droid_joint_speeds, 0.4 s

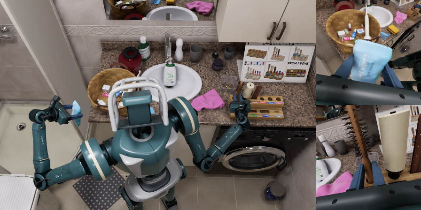R joints -31 2 87 107 -84 52 -62, 122 -652 996, 84 -51 -18, -51 -86 0, 19. L joints 27 49 -2 119 -78 92 -34, 397 200 1131, 14 -77 -62, -98 -18 0, 61. Torso joints 465. Base. Camera -460 182 2327, 48 -25 -84, -49 -87 -2

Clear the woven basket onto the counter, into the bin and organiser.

[0.00, 0.00, 0.00, -0.01, 0.01, 0.00, 0.00, 0.70, 0.00, 0.00, 0.00, 0.00, 0.00, 0.00, 0.00, 0.46, 0.000, 0.000, 0.000, 0.000]
